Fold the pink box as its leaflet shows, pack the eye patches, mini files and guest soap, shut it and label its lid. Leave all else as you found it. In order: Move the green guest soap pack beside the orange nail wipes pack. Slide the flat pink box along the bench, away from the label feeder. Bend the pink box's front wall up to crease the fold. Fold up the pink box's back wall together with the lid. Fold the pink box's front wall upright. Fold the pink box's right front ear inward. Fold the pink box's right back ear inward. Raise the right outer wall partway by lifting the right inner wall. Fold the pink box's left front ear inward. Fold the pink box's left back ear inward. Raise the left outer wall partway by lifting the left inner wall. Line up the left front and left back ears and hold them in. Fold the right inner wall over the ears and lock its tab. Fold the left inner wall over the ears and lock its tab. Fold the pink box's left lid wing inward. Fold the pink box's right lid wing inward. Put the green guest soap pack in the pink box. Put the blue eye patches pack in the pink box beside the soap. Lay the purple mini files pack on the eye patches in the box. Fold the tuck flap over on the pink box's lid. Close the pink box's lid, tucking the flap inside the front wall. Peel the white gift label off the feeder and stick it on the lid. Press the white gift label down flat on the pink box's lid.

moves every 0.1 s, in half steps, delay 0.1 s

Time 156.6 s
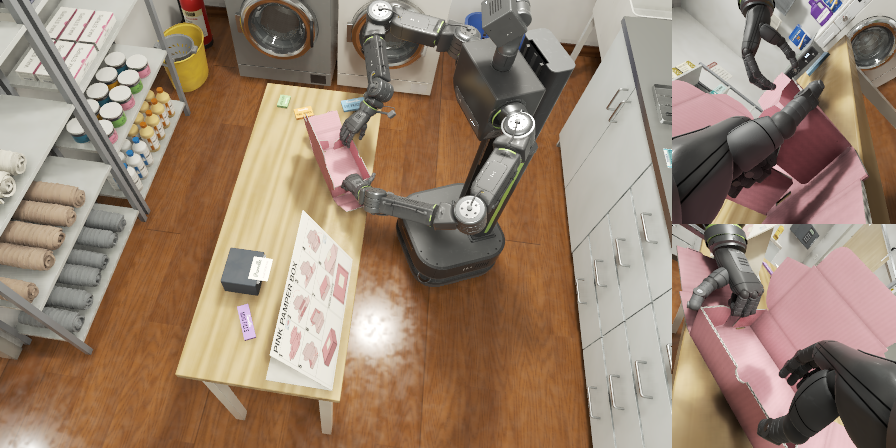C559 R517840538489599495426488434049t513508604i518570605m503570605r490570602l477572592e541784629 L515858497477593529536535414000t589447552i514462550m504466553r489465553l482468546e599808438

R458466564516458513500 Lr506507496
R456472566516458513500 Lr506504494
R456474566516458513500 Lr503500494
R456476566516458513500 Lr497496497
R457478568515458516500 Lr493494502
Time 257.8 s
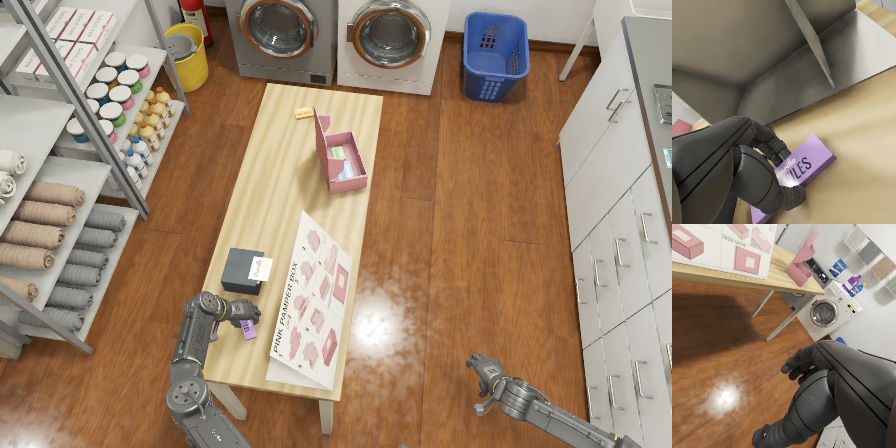C559 R591831326500600500477500597066t513500604i518578605m504578605r490579602l477580590e650765255 L433861376500600500405500470030t513482604i518440605m503440605r489440602l476442592e418791303

L500456490500498500500
L498416478500492500500
L494402450500478500500
L490418418502466500500
L491438396502456498500
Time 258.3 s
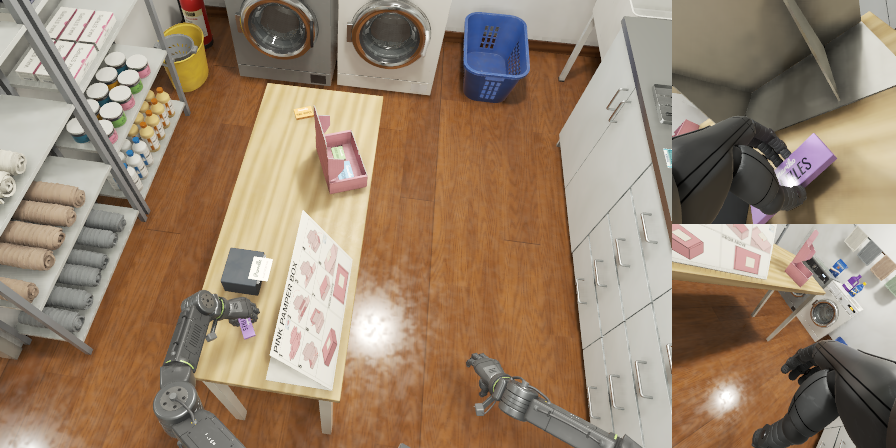C559 R591832326500600500477500597066t513500604i518578605m504578605r490579602l477580590e650765255 L433852374499600500406499467030t513483604i518440605m503440605r489440602l476442592e411785298

L493452386499452496500
L494456383499450496500
L494460383499450496500
R502500500 L492458384500450498500
L492458384500450498500e477434376
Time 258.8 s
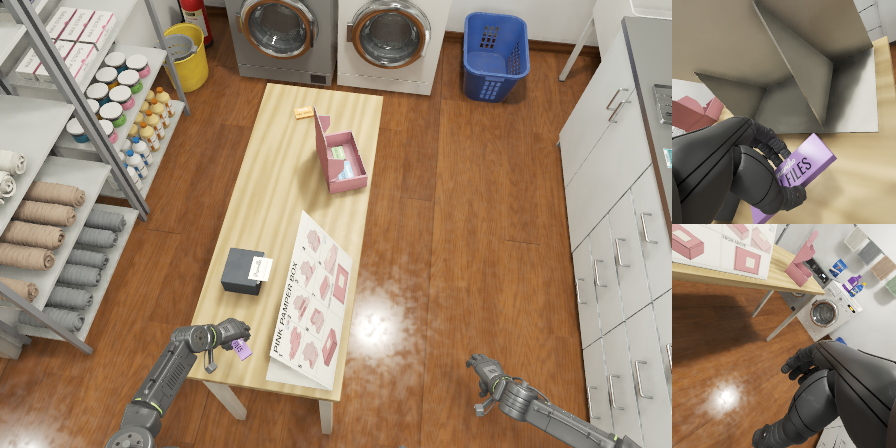C559 R590831326500600500477500597066t513500604i518578605m504578605r490579602l477580590e650765255 L431842353499600501421500439030t513483604i518440605m503440605r489440602l476442592e396773272

L492458384500450498500e489438378
L494462392500452498500e499440385
L496472419500466498500t498487497e502456415
hold
L501492482
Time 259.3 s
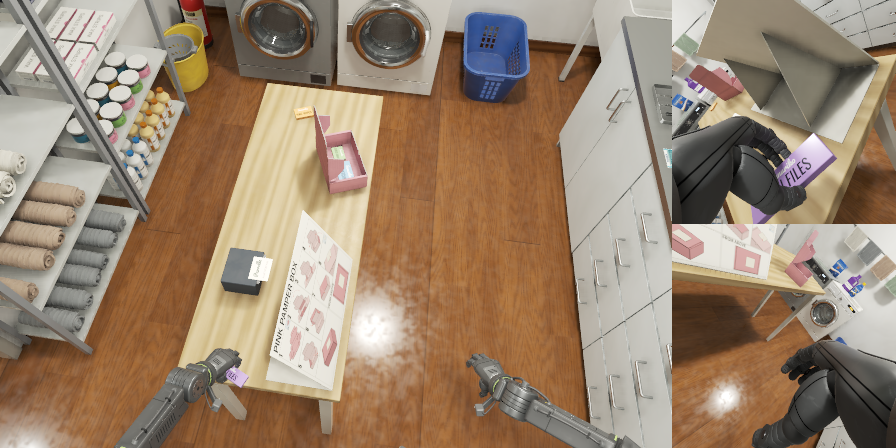C559 R591831326500600500477500597066t513500604i518578605m504578605r490579602l477580590e650765255 L429835332499600501445500417030t513483604i518440605m503440605r489440602l476442592e394760249

hold
hold
hold
hold
hold
